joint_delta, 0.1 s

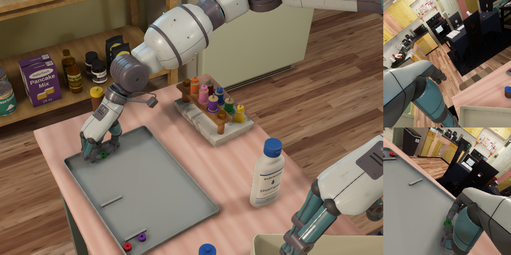R joints 82 62 -86 69 94 -30 -13, 810 -541 884, 7 1 -100, 96 26 7, 5, tips 24 38 133, 27 73 135, 9 54 89. L joints 105 46 -63 112 66 -98 58, 687 158 1330, 0 0 -100, -100 0 0, 119, tips 22 14 152, 30 -130 154, 6 -130 154. Torso joints 532. Base. Camera 1052 411 1886, -35 -64 -68, -88 47 2

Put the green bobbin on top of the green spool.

R518518499528488483518495t501503499i500497499m500500496 L499501500501500500501500 B500500500
